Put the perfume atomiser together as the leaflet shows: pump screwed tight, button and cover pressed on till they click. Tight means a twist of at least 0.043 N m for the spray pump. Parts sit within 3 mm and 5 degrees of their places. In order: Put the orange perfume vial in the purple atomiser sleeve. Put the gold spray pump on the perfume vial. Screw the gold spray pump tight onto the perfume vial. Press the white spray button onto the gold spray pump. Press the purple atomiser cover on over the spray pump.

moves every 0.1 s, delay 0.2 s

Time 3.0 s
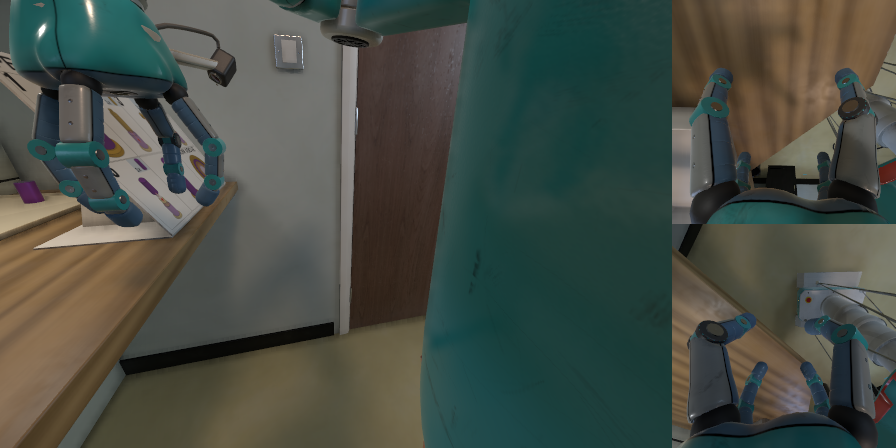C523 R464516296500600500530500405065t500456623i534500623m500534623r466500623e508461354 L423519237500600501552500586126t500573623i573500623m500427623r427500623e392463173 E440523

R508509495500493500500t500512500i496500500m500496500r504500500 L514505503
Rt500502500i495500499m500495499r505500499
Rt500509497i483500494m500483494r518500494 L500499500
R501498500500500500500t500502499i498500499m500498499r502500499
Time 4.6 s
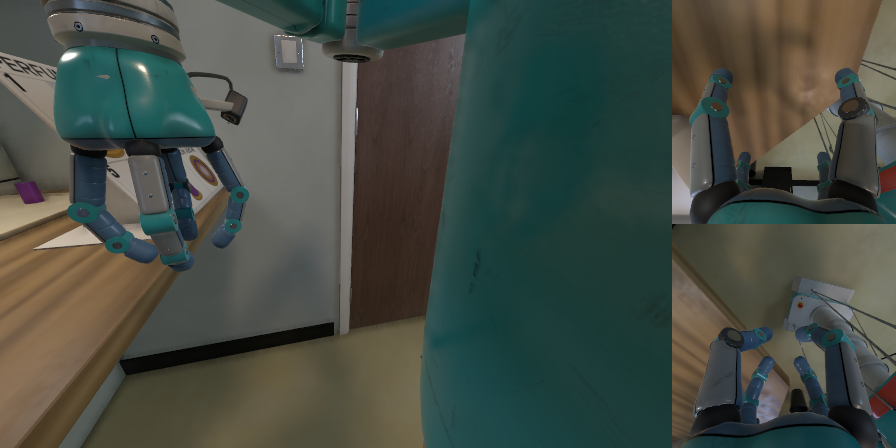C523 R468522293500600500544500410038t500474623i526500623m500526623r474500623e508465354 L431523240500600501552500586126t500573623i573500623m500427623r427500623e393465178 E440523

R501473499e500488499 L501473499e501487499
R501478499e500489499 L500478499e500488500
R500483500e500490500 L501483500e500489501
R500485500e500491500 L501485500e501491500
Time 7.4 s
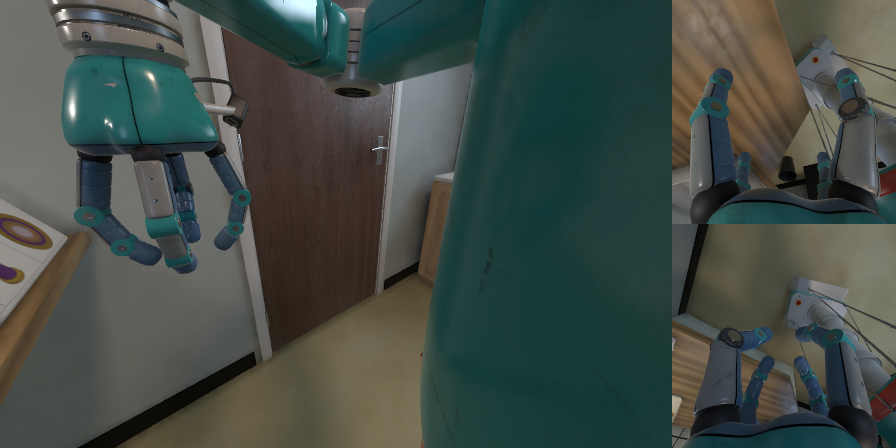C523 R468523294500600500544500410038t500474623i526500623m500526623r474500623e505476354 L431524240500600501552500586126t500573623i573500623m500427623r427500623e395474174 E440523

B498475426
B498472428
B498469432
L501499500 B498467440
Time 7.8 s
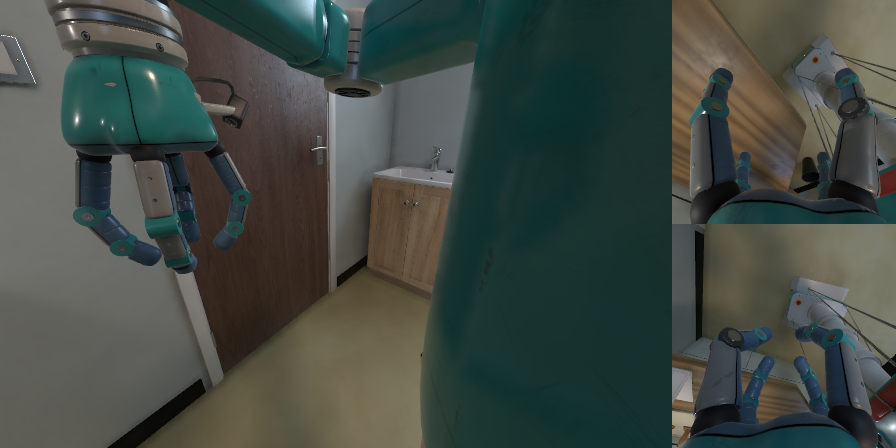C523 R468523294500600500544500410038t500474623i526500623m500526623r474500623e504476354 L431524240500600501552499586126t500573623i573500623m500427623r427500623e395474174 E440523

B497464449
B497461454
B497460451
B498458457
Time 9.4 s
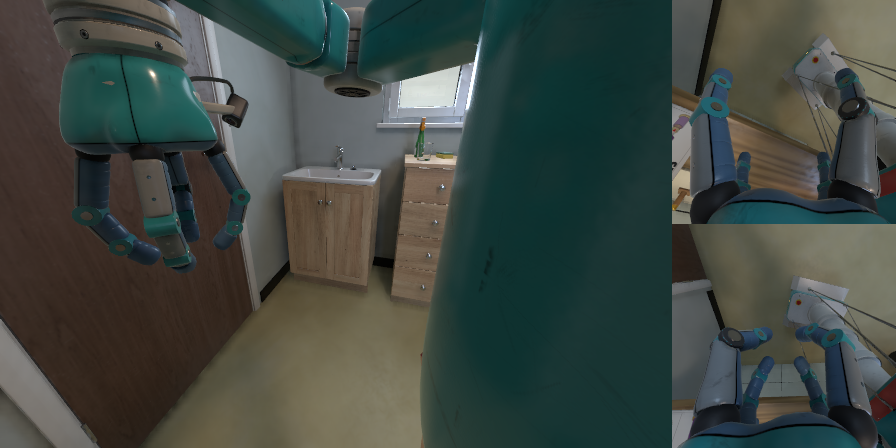C523 R468522294500600500544500410038t500474623i526500623m500526623r474500623e508476354 L431524240500600501552499586126t500573623i573500623m500427623r427500623e393474178 E440523

L500499499 B556458523
B545459523
B533459524
L503498498 B519459524
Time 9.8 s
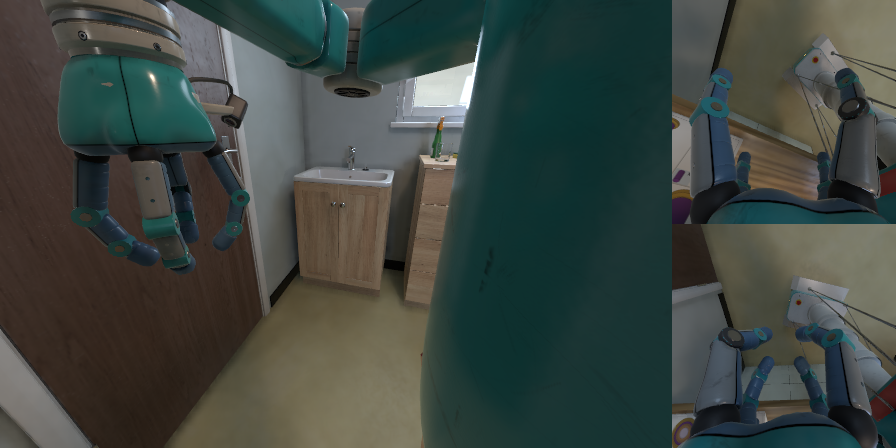C523 R468523293500600500544499410038t500474623i526500623m500526623r474500623e510476353 L431524240500600501552499586126t500573623i573500623m500427623r427500623e395474177 E440523

hold
hold
R501498499
hold
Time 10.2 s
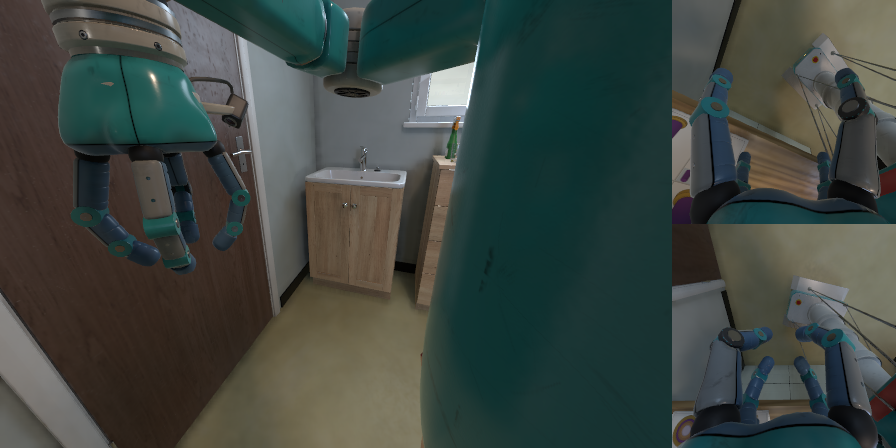C523 R468522294500600500544500410038t500474623i526500623m500526623r474500623e508476354 L431524240500600501552499586126t500573623i573500623m500427623r427500623e394474178 E440523

hold
hold
B500500500
B500500502
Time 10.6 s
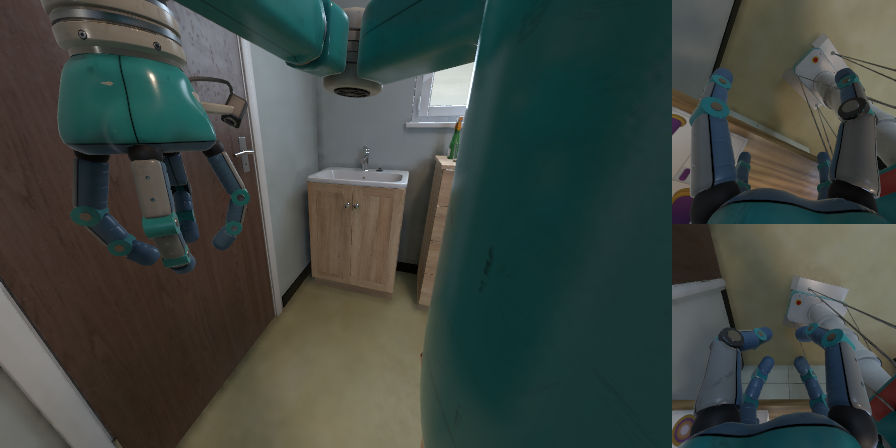C523 R468522294500600500544500410038t500474623i526500623m500526623r474500623e508476354 L431524240500600501552499586126t500573623i573500623m500427623r427500623e394474178 E440523

B503500510
B505499518
B505500520
B504500524
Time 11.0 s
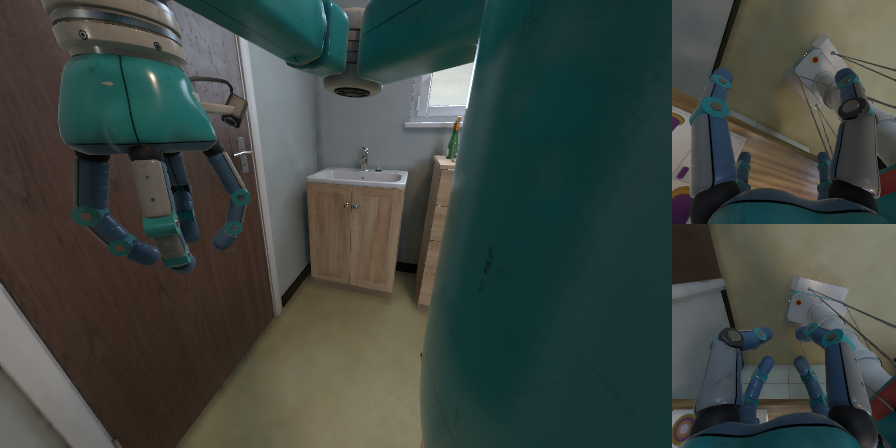C523 R468522294500600500544500410038t500474623i526500623m500526623r474500623e508476354 L431524240500600501552499586126t500573623i573500623m500427623r427500623e394474178 E440523

B503501527
B503502530
B503503534
L499499500 B503504539
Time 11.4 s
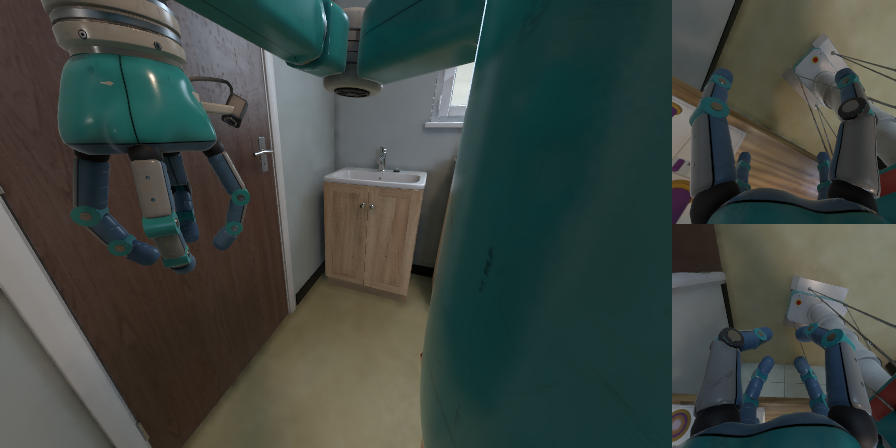C523 R468522294500600500544500410038t500474623i526500623m500526623r474500623e508476354 L431524240500600501552499586126t500573623i573500623m500427623r427500623e393474178 E440523

R500499499 L500499499 B503505543
B504507545
B504508549
B504510550
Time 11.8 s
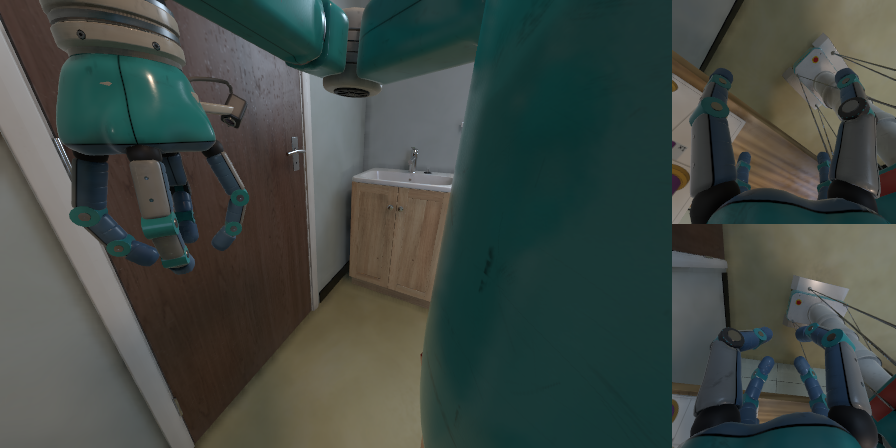C523 R468522293500600500544500410038t500474623i526500623m500526623r474500623e507476354 L431524240500600501552500586126t500573623i573500623m500427623r427500623e393474177 E440523

B504512554
B504514555
B504516559
R499499500 B505517564
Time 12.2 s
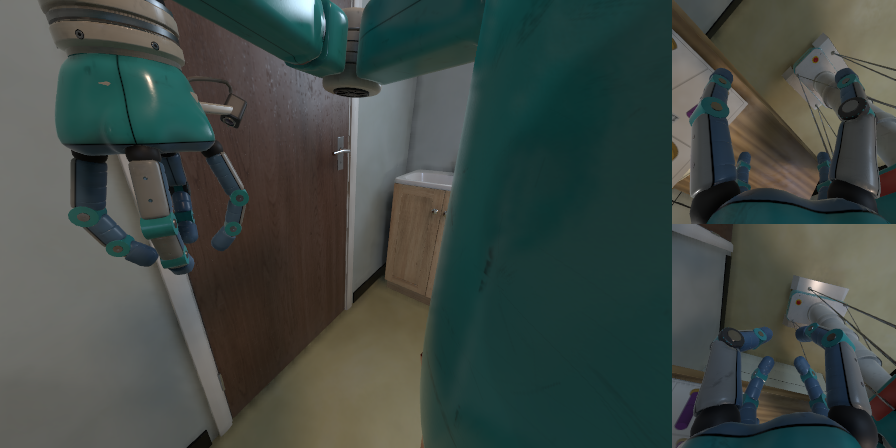C523 R468522293500600500544500410038t500474623i526500623m500526623r474500623e508476354 L431524240500600501552499586126t500573623i573500623m500427623r427500623e393474177 E440523

L500499499 B506520566
B507522569
B508524569
B509527570
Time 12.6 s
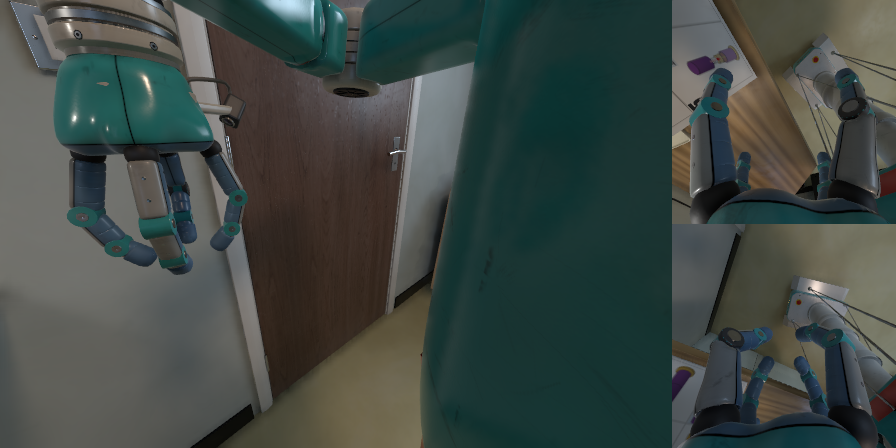C523 R468523293500600500544500410038t500474623i526500623m500526623r474500623e512476353 L431524239500600501552499586126t500573623i573500623m500427623r427500623e392474180 E440523

R500499499 B510529567
B510532562
B510534563
B510537562
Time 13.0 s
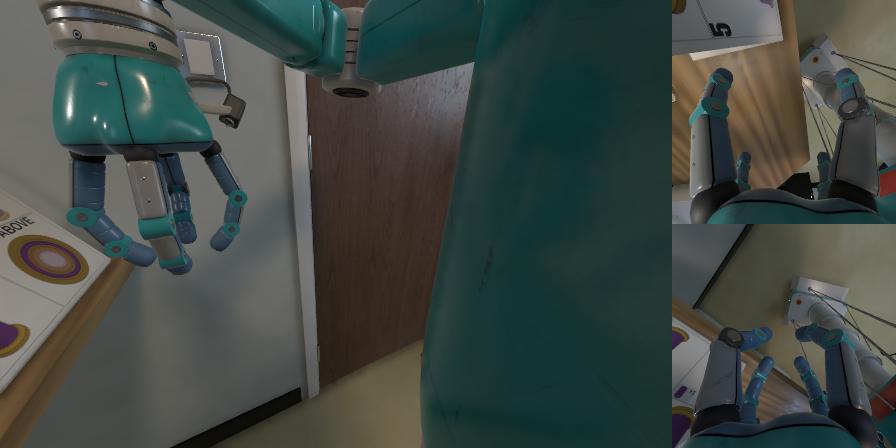C523 R468523293500600500544500410038t500474623i526500623m500526623r474500623e508476353 L431524239500600501552499586126t500573623i573500623m500427623r427500623e393474177 E440523

B510539563
B509541564
B509544564
B509547565
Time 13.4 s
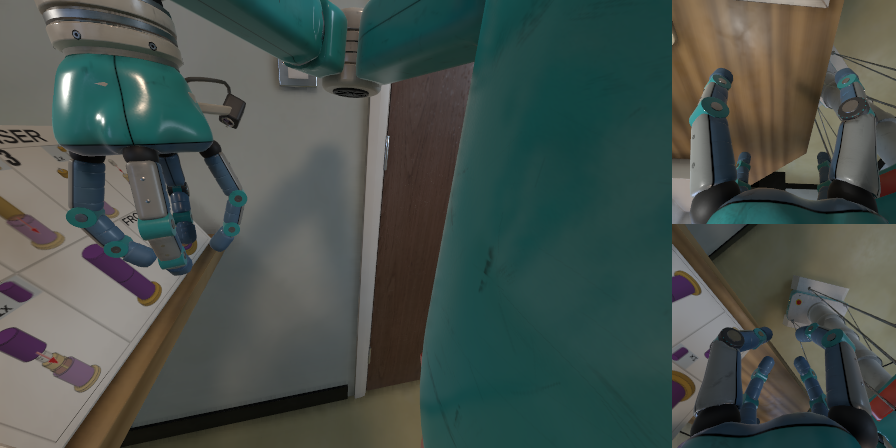C523 R468523293500600500544500410038t500474623i526500623m500526623r474500623e508476353 L431524239500600501552499586126t500573623i573500623m500427623r427500623e393474177 E440523

B509549565
L499499499 B508551565
B508554565
B508557563
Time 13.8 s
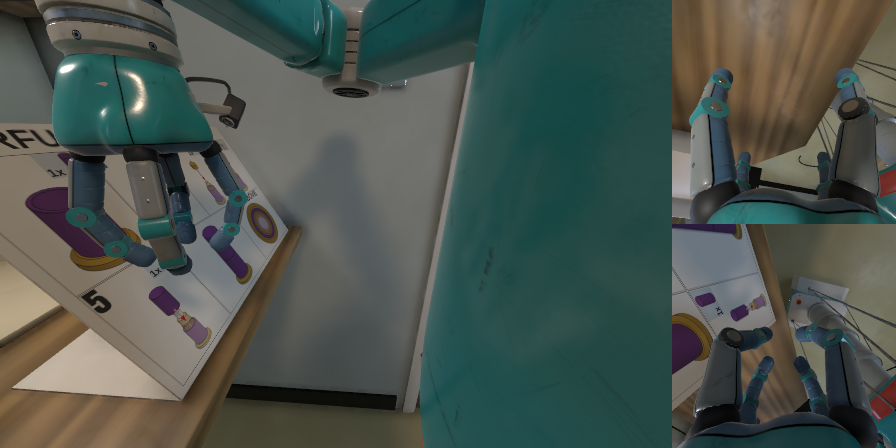C523 R468523293500600500544500410038t500474623i526500623m500526623r474500623e512476353 L431524239500600501552500586126t500573623i573500623m500427623r427500623e393474180 E440523

B507560561
R500499499 B507562560
B507565557
B506568555
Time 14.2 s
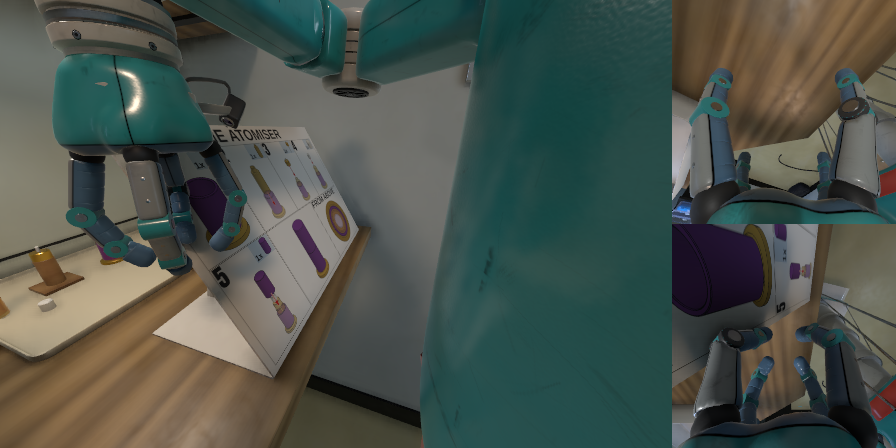C523 R468522293500600500544500410038t500474623i526500623m500526623r474500623e512476353 L431524239500600501552499586126t500573623i573500623m500427623r427500623e393474180 E440523

B505570553
B505573551
B504576548
B504578545
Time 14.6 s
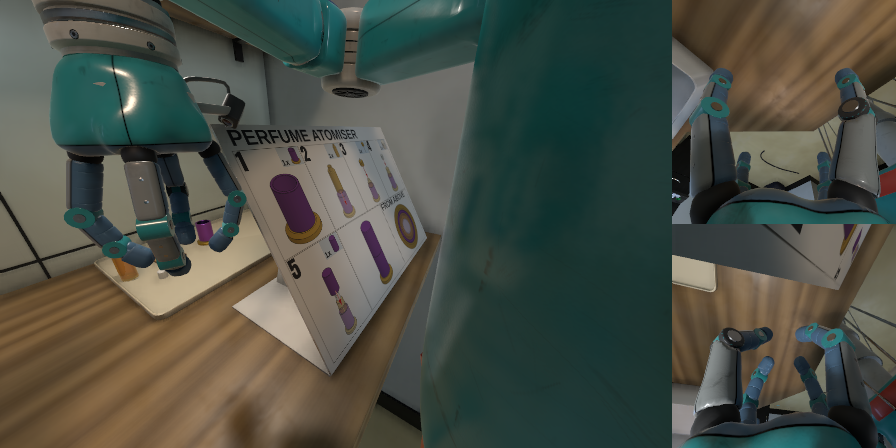C523 R468523293500600500544500410038t500474623i526500623m500526623r474500623e507476353 L431524239500600501552499586126t500573623i573500623m500427623r427500623e393474177 E440523

B505580542
B506583538
B508585534
B510587531
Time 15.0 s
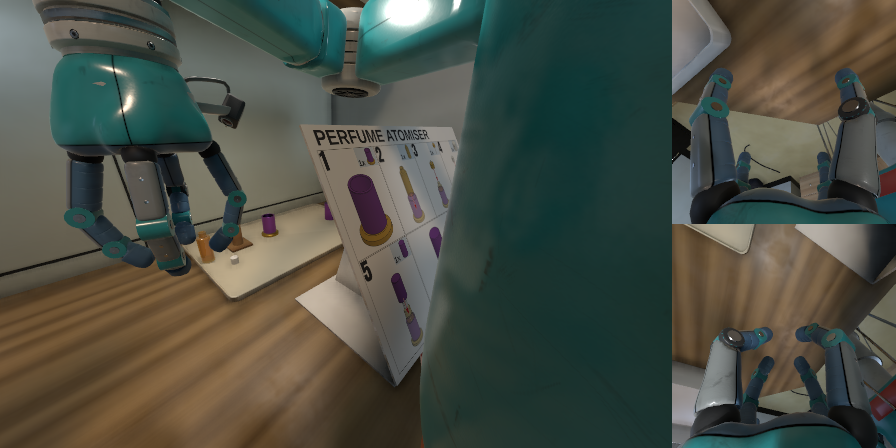C523 R468523293500600500544500410038t500474623i526500623m500526623r474500623e507476353 L431524239500600501552499586126t500573623i573500623m500427623r427500623e393474177 E440523

B511588528
B511589524
B511591520
B510592515
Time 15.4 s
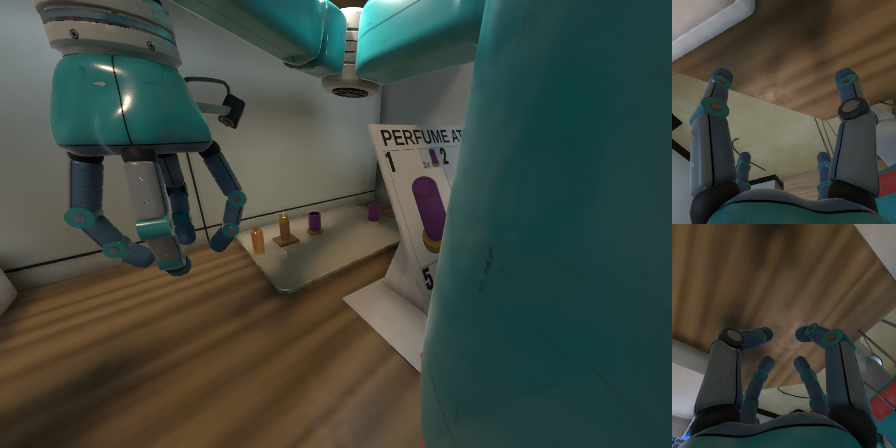C523 R468523293500600500544500410038t500474623i526500623m500526623r474500623e510476353 L431524239500600501552499586126t500573623i573500623m500427623r427500623e393474178 E440523

B509593510
B508594506
B507595502
R502498499 B506596497
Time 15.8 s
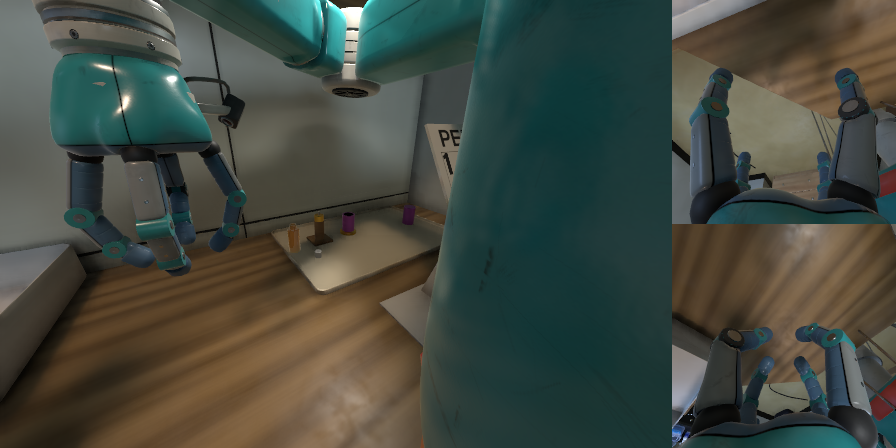C523 R468523293500600500544500410038t500474623i526500623m500526623r474500623e507476353 L431524239500600501552499586126t500573623i573500623m500427623r427500623e394474177 E440523

B505597492
B505598488
hold
hold
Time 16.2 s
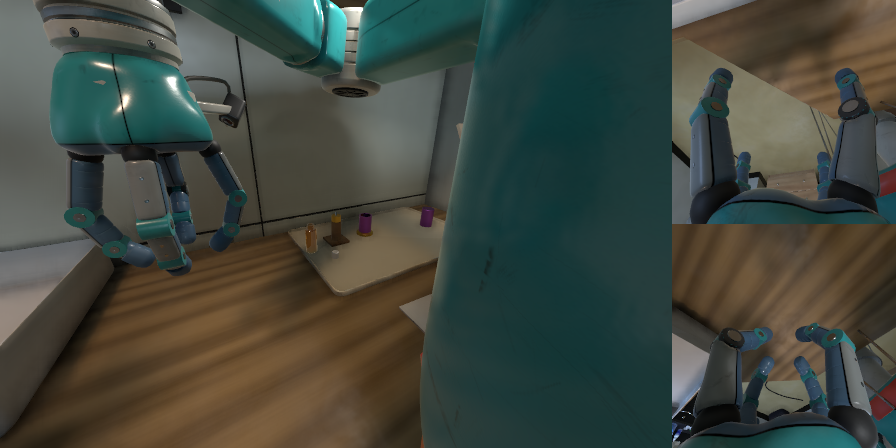C523 R468522293500600500544500410038t500474623i526500623m500526623r474500623e508476353 L431524239500600501552499586126t500573623i573500623m500427623r427500623e394474177 E440523

hold
hold
hold
hold
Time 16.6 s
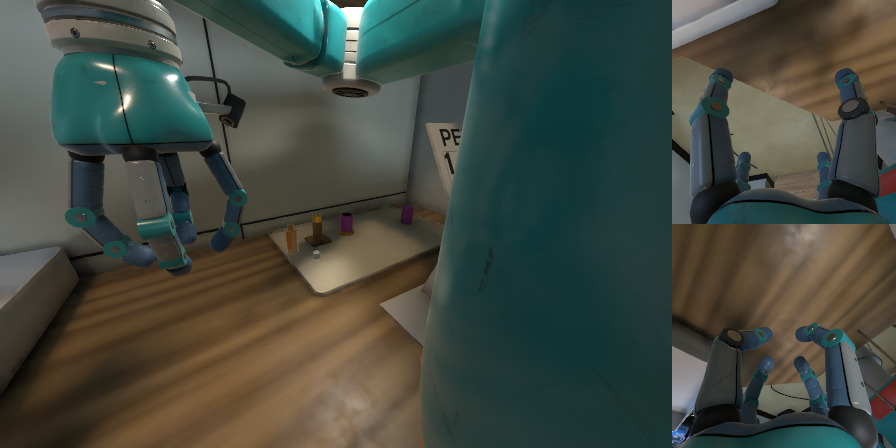C523 R468522293500600500544500410038t500474623i526500623m500526623r474500623e508476354 L431524239500600501552500586126t500573623i573500623m500427623r427500623e392474178 E440523

hold
hold
hold
hold
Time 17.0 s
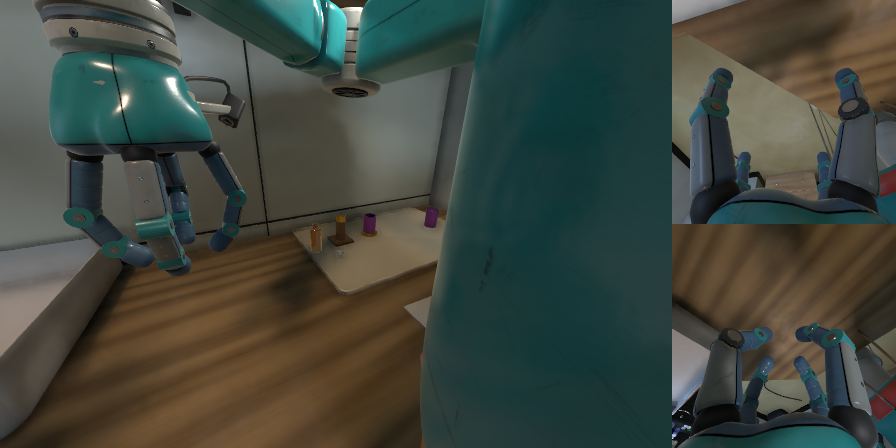C523 R468523293500600500544499410038t500474623i526500623m500526623r474500623e508476353 L431524239500600501552499586126t500573623i573500623m500427623r427500623e394474176 E440523

B500499508
B496498523
B480497515
L505498499 B465499501
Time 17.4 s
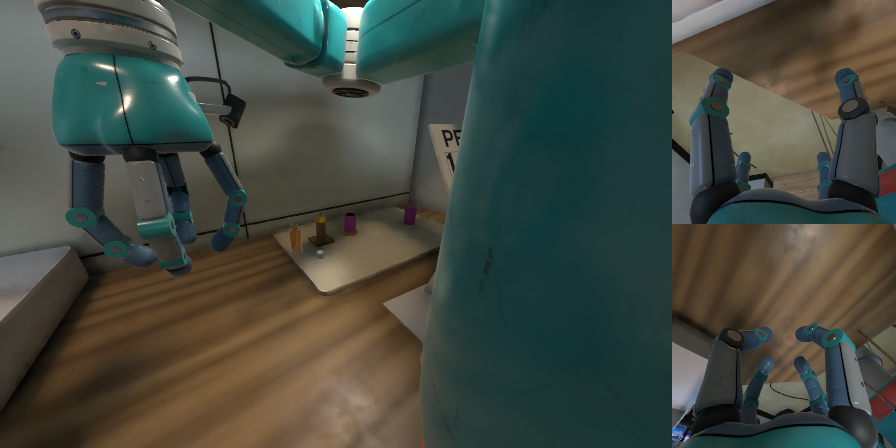C523 R468523293500600499545499411038t500474623i526500623m500526623r474500623e508476353 L431524239500600500551500586126t500573623i573500623m500427623r427500623e394474176 E440523

B460496517
B462497510
B471497508
B485497507
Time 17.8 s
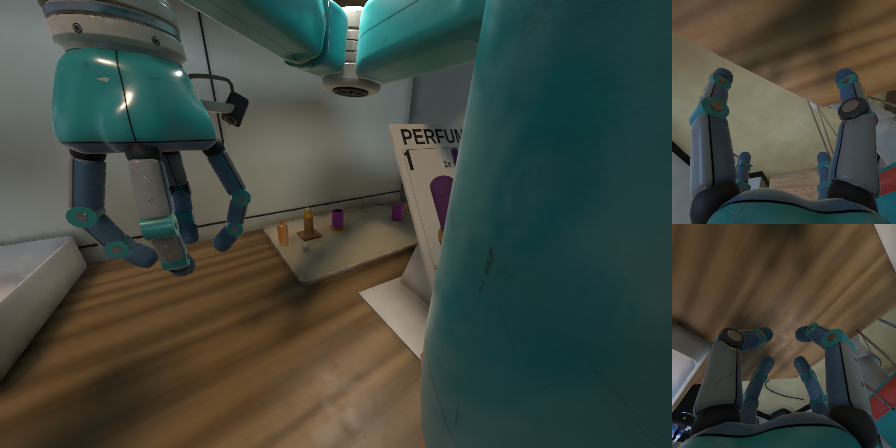C522 R468522293499600500545501410038t500474623i526500623m500526623r474500623e505476355 L431523239499600502552499585126t500573623i573500623m500427623r427500623e391474178 E440523

hold
hold
hold
hold
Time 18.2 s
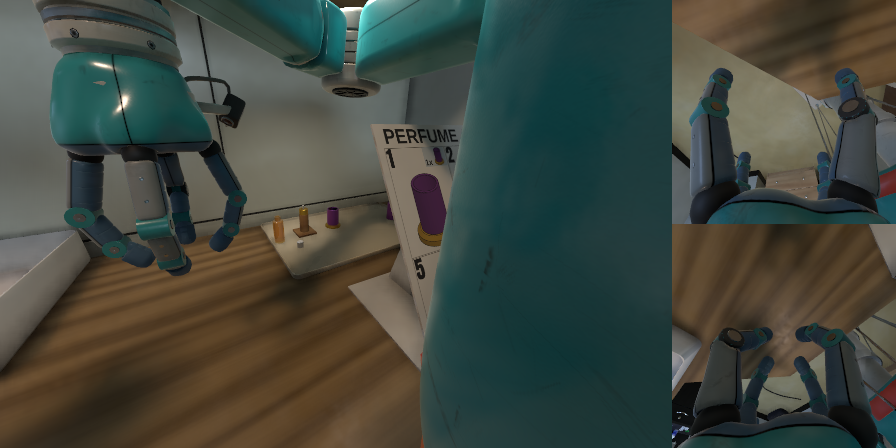C523 R468523293500600500544499410038t500474623i526500623m500526623r474500623e508476353 L431524239500600501552499586126t500573623i573500623m500427623r427500623e394474176 E440523

hold
R499499500
hold
hold
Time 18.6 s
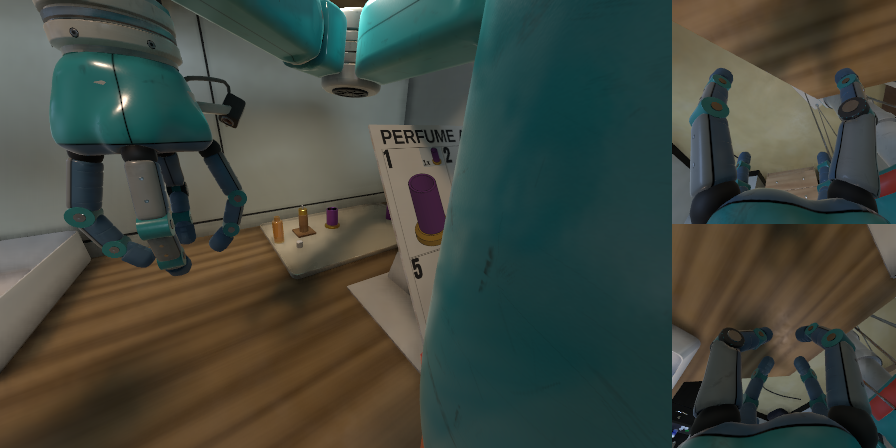C523 R468522293500600500544500410038t500474623i526500623m500526623r474500623e507476353 L431524239500600501552499586126t500573623i573500623m500427623r427500623e394474177 E440523

hold
B500500500
Re501492501
Re501482501
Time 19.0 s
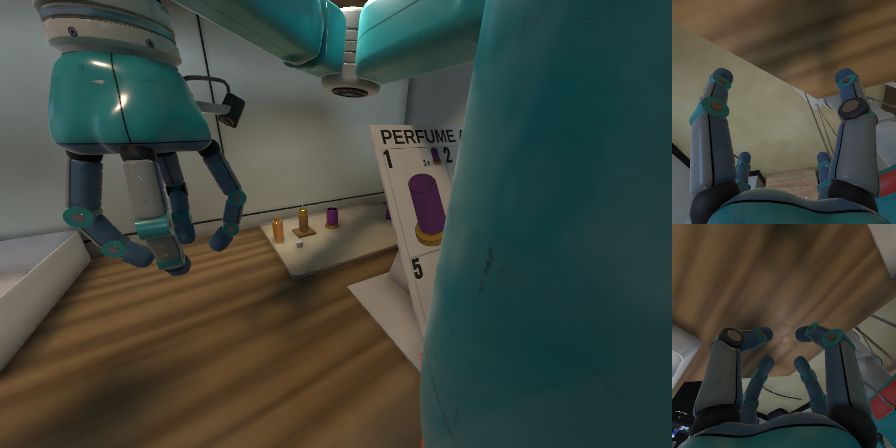C523 R468522293500600500544500410038t500474623i526500623m500526623r474500623e507476353 L431524239500600501552499586126t500573623i573500623m500427623r427500623e394474177 E440523

Re501480499
hold
hold
hold
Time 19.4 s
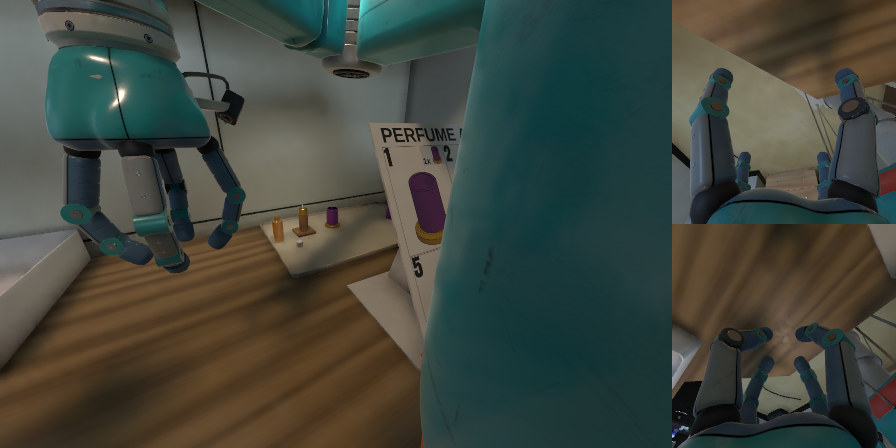C523 R468521293500600500544500410038t500474623i526500623m500526623r474500623e508468353 L431523239500600501552499586126t500573623i573500623m500427623r427500623e393474177 E440523

hold
R501499509500504500500
R500500520500509500500
R499501533500512500500
R499502543500513500500
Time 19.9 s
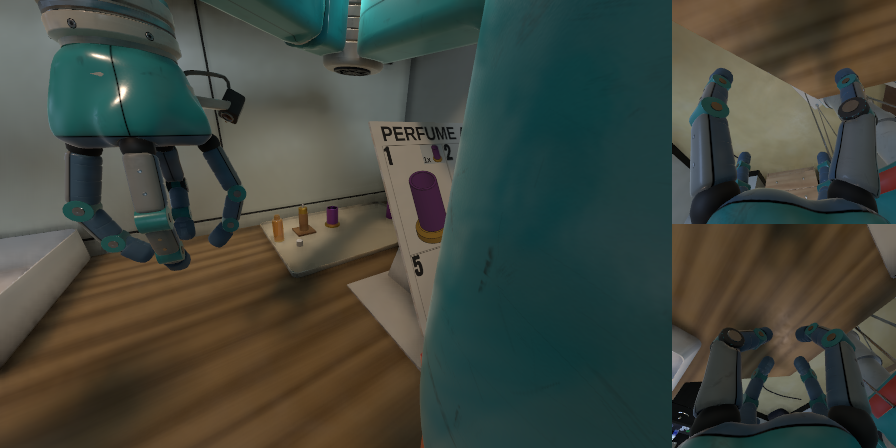C523 R468522296500600500541500409038t500474623i526500623m500526623r474500623e511468355 L431523239500600501552499586126t500573623i573500623m500427623r427500623e393474177 E440523

R499502550500514500500
R499503552501515500500
R499503553501516500500
R499504553501517500500e527495505
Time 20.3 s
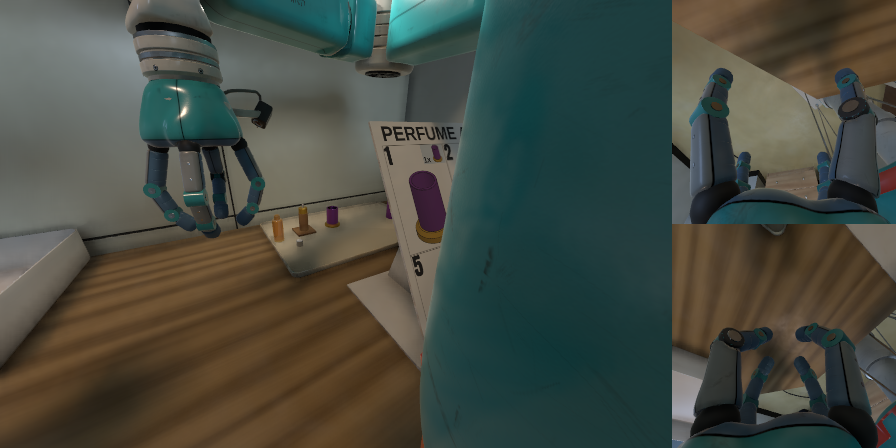C523 R467523318500600500518499402038t500474623i526500623m500526623r474500623e526468360 L431523239500600501552499586126t500573623i573500623m500427623r427500623e393474177 E440523

R499504552500517500500
R498505553501517501500
R499507553501517500500
R499507552501516500500
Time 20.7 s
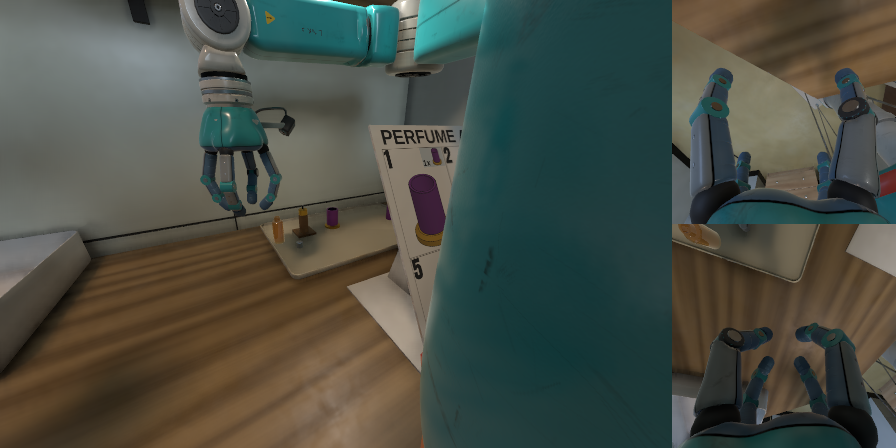C523 R466527341500600500493500400038t500474623i526500623m500526623r474500623e535468361 L431524239500600501552499586126t500573623i573500623m500427623r427500623e393474177 E440523

R499510552500516500500
R498513550501515500500
R499518544501514500500
R499522536501513500500
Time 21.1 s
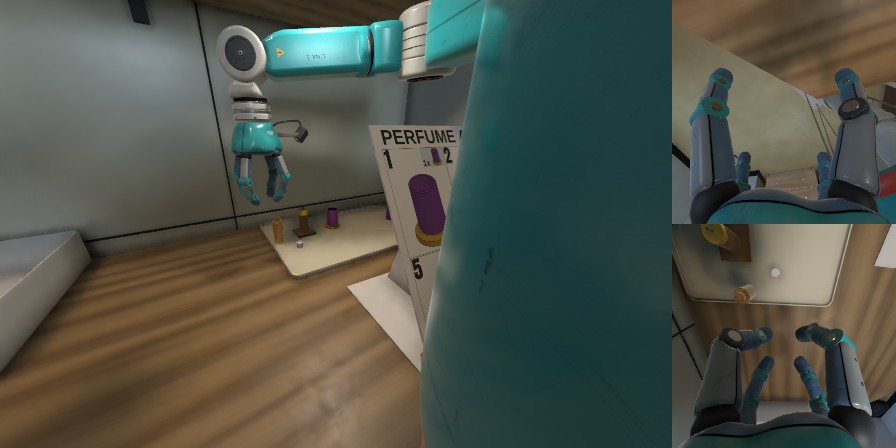C523 R465531364500600500469500405038t500474623i526500623m500526623r474500623e537471361 L431524239500600501552499586126t500573623i573500623m500427623r427500623e393474177 E440523

R500520523501512500500
R500514509501509501500
R501508502500505501500
R501504500
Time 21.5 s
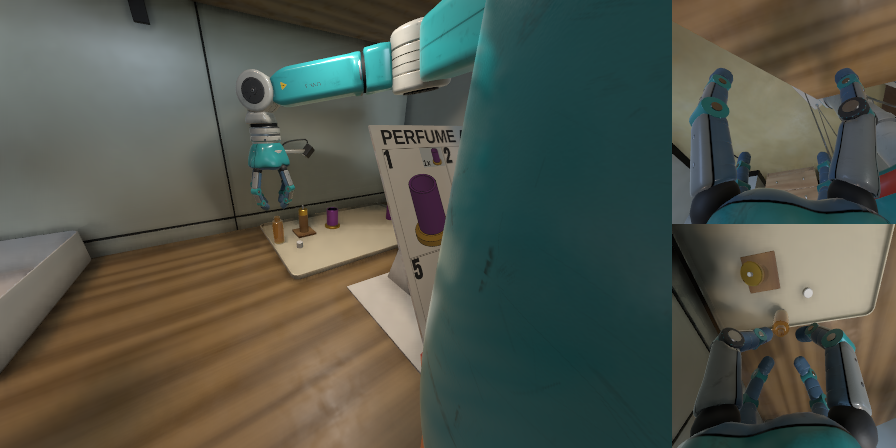C523 R465539374501600500454500411038t500474623i526500623m500526623r474500623e535475361 L431524239500600501552499586126t500573623i573500623m500427623r427500623e393474177 E440523

R501501499
R500500499
hold
hold
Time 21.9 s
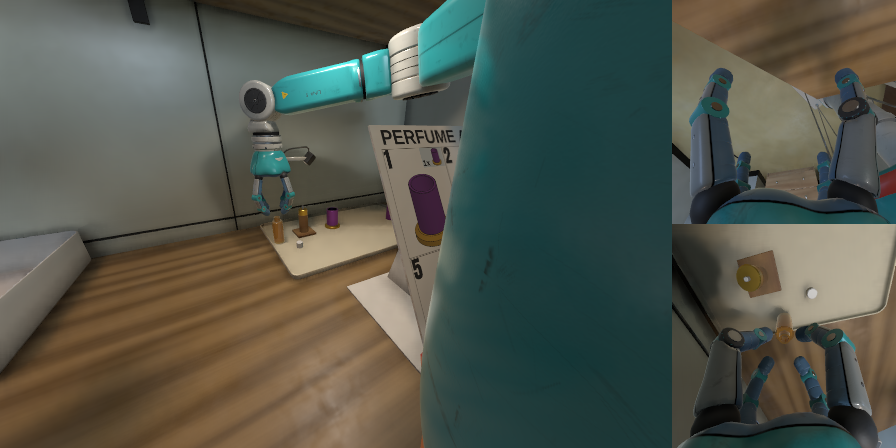C523 R465542375500600500452500412038t500474623i526500623m500526623r474500623e535476361 L431524239500600501552499586126t500573623i573500623m500427623r427500623e393474177 E440523

hold
R502505499
R502512499
R502516499
R502515500
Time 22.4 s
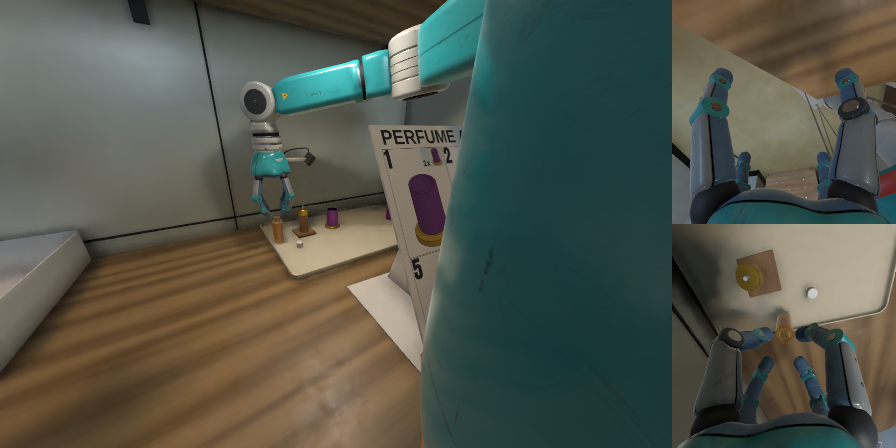C523 R465544375500600500452500412038t500474623i526500623m500526623r474500623e535477361 L431524239500600501552499586126t500573623i573500623m500427623r427500623e393474177 E440523

R501511500
R501506500
R501502500
hold
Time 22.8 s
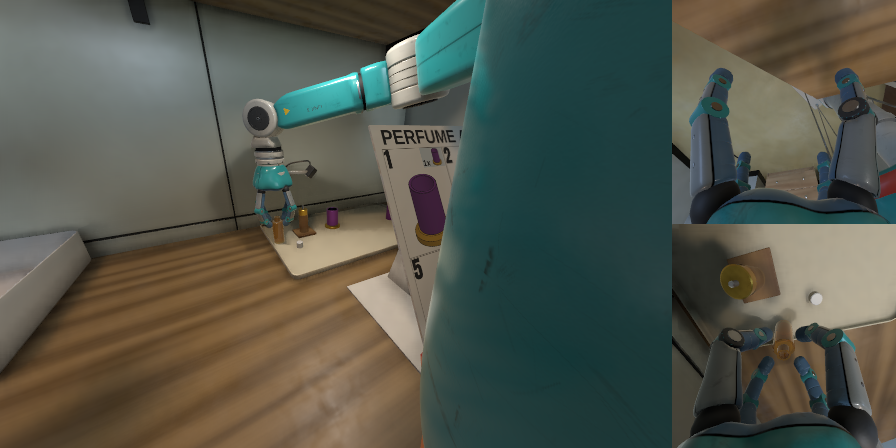C523 R465550375500600500452500412038t500474623i526500623m500526623r474500623e535480361 L431524239500600501552499586126t500573623i573500623m500427623r427500623e393474177 E440523

hold
Rt500504500i496500500m500496500r504500500
Rt500505500i495500500m500495500r505500500
Rt500505500i495500500m500495500r505500500
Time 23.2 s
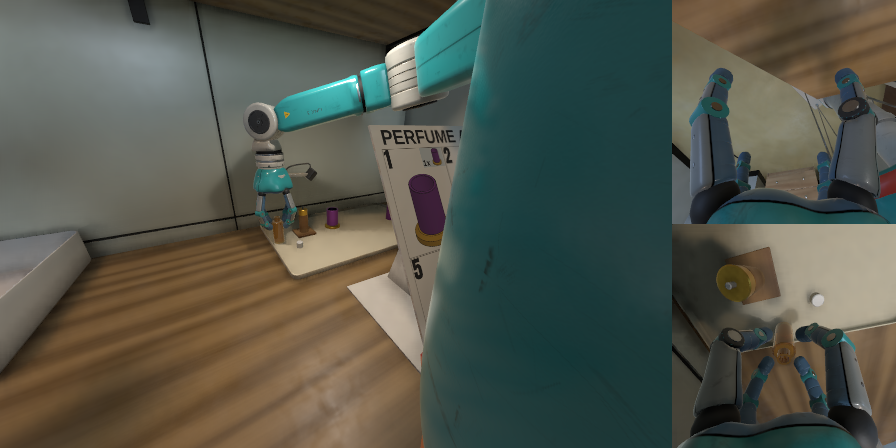C523 R465550375500600500452500412035t500476623i524500623m500524623r476500623e535480361 L431524239500600501552499586126t500573623i573500623m500427623r427500623e393474177 E440523

Rt500505500i495500500m500495500r505500500
Rt500505500i495500500m500495500r505500500
Rt500505500i495500500m500495500r505500500
Rt500505500i495500500m500495500r505500500
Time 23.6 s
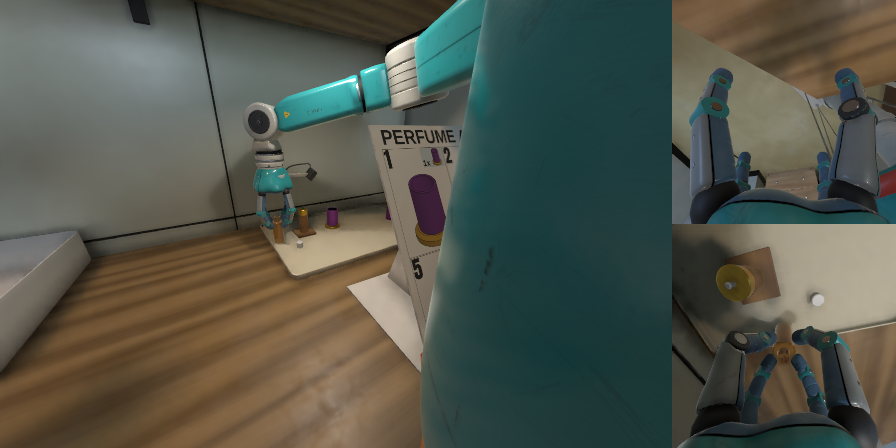C523 R465550375500600500452500412024t500482623i519500623m500519623r481500623e535480361 L431524239500600501552499586126t500573623i573500623m500427623r427500623e393474177 E440523

Rt500501499i498500499m500498499r502500499
Rt500506497i491500496m500491496r509500496
Rt500511494i484500491m500483491r516500491
Rt500514493i480500489m500480489r520500489
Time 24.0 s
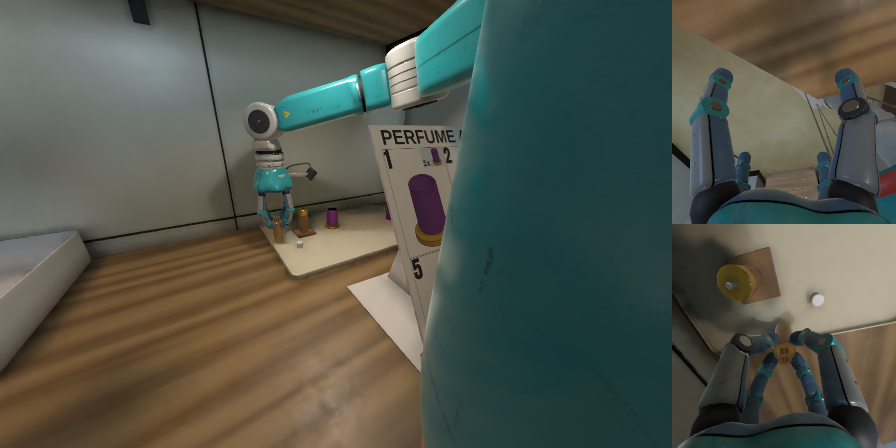C523 R465550375500600500452500412021t500483623i517500623m500518624r483500624e535480361 L431524239500600501552499586126t500573623i573500623m500427623r427500623e393474177 E440523

hold
Rt500513493
Ri482500490
hold
R501497499
R501490499
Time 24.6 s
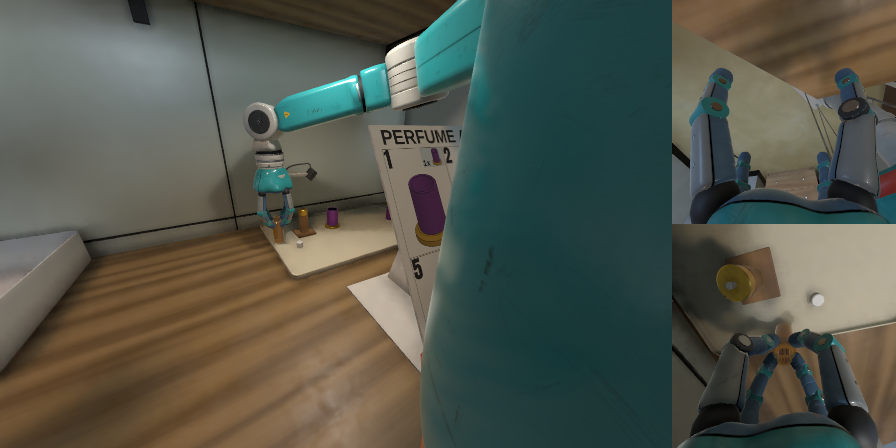C523 R465550375500600500452500412019t500484623i516500623m500517623r484500623e535480361 L431524239500600501552499586126t500573623i573500623m500427623r427500623e393474177 E440523

R501481500
R505469503501502500500
R510460507501505500500
R520459514500506500500
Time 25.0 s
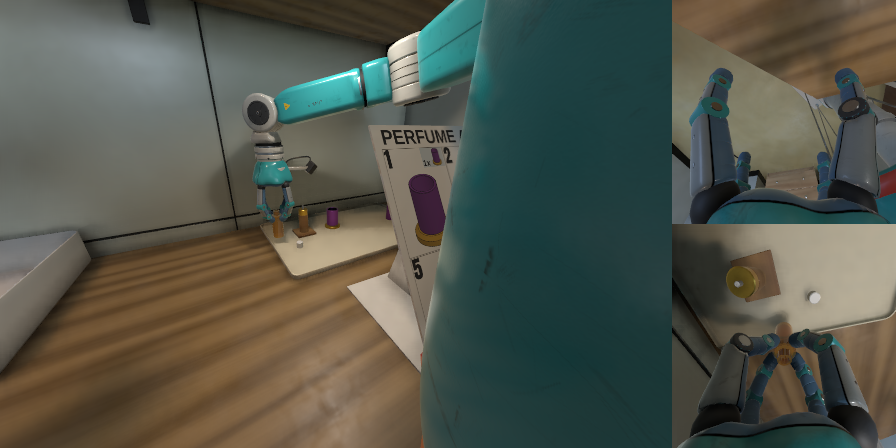C523 R467541376500600501450500413019t500484623i516500623m500517623r484500623e536476361 L431524239500600501552499586126t500573623i573500623m500427623r427500623e394474177 E440523

R528465520499506500500
R535475525500507500500
R538483529500507500500
R540492530500507500500
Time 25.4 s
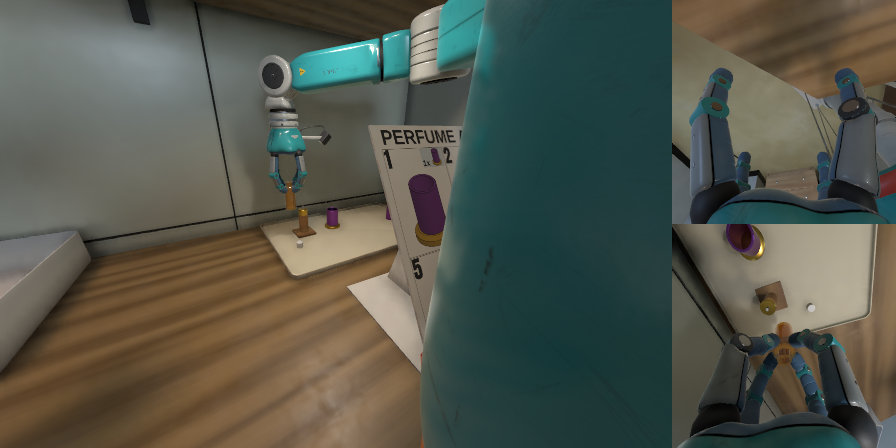C523 R479528385500600500442500419019t500484623i516500623m500517623r484500623e546469361 L431524239500600501552499586126t500573623i573500623m500427623r427500623e393474177 E440523

R540500530500507499500
R536511526500507499500
R529518521500506500500
R518517512500505500500
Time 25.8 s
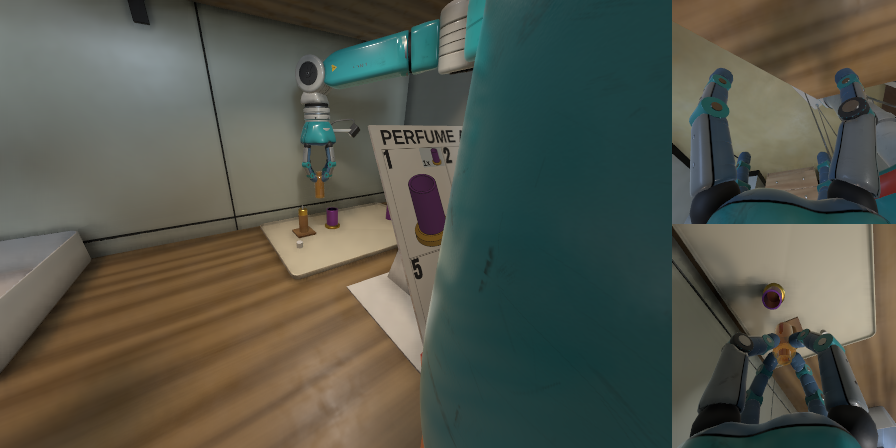C523 R493529396500600500434500424019t500484623i516500623m500517623r484500623e556467360 L431524239500600501552499586126t500573623i573500623m500427623r427500623e393474177 E440523

R508513504500504500500
R502508500
R500504500
R500502500
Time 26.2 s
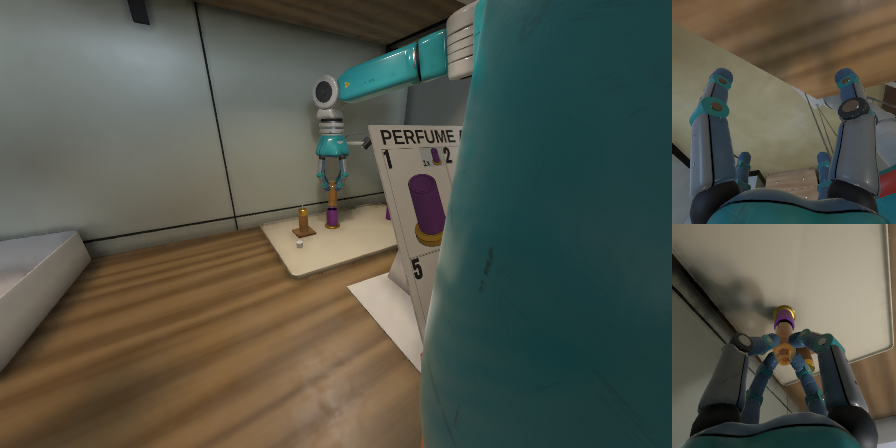C523 R498536399500600500430500428019t500484623i516500623m500517623r484500623e558468360 L431524239500600501552499586126t500573623i573500623m500427623r427500623e393474177 E440523

hold
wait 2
R500499499
hold
R500500499
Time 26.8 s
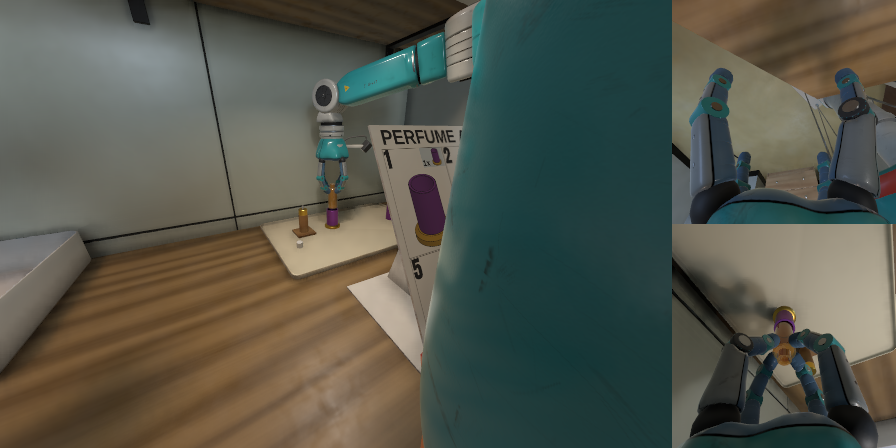C523 R498537399500600500430500428019t500484623i516500623m500517623r484500623e557469360 L431524239500600501552499586126t500573623i573500623m500427623r427500623e393474177 E440523

R501501499
R501502499
R501502499
R501503499
R501504500
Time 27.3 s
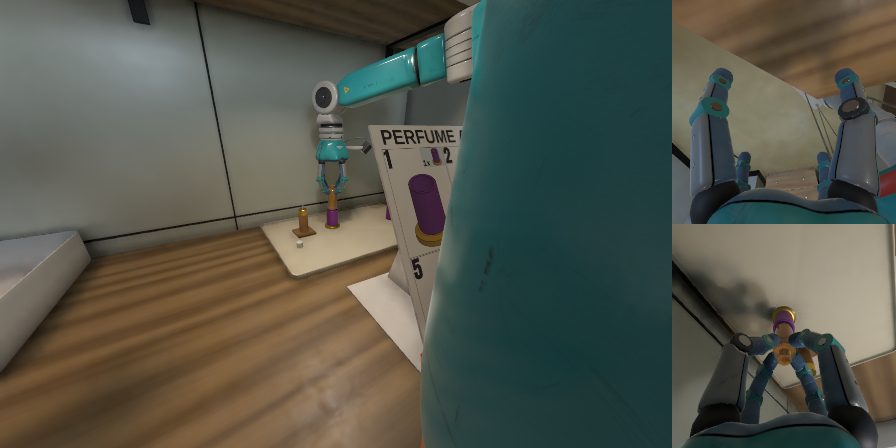C523 R498538399500600500430500428019t500484623i516500623m500517623r484500623e557469360 L431524239500600501552499586126t500573623i573500623m500427623r427500623e393474177 E440523

R500504500
R501504499
hold
hold
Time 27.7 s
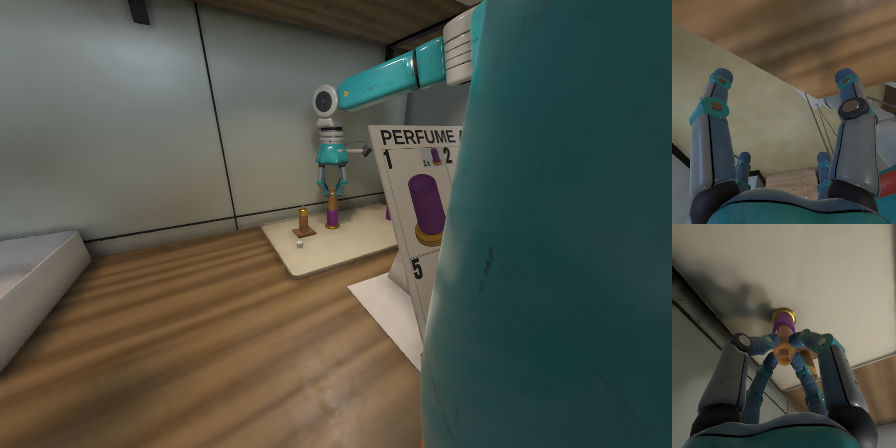C523 R498540399500600500430500428019t500484623i516500622m500517623r484500623e557470360 L431524239500600501552499586126t500573623i573500623m500427623r427500623e393474177 E440523

R500498500
hold
R500499500
R501503499
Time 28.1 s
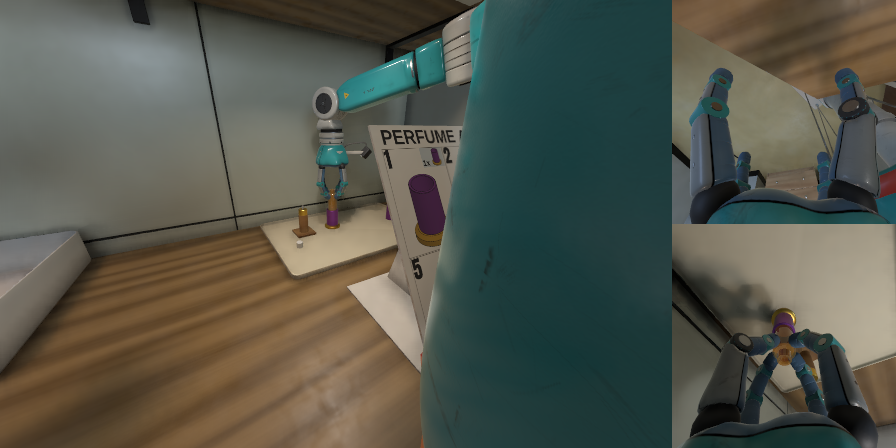C523 R498540399500600500430500428019t500484623i516500622m500517623r484500623e557470360 L431524239500600501552499586126t500573623i573500623m500427623r427500623e393474177 E440523

R501508499e498499500
R501512499e496501501
R500513500e498504500
R501513500e497507501
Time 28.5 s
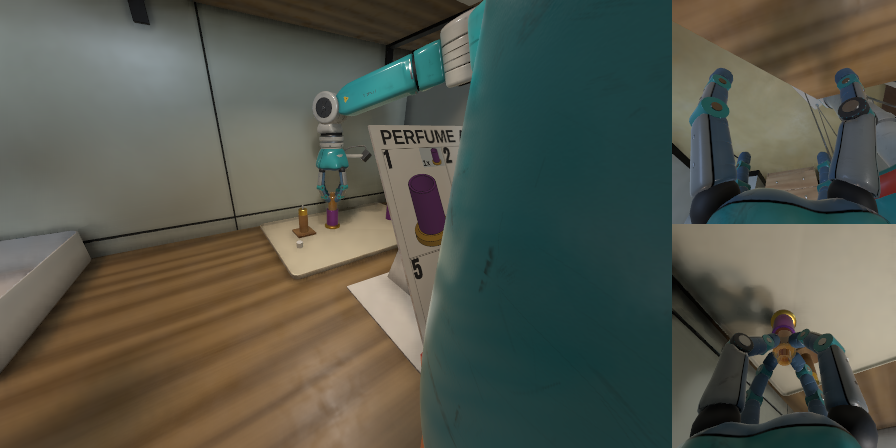C523 R498544399500600500430500428019t500484623i516500622m500517623r484500623e556470360 L431524239500600501552499586126t500573623i573500623m500427623r427500623e393474177 E440523

R501509500
R501505500
R501502499
hold
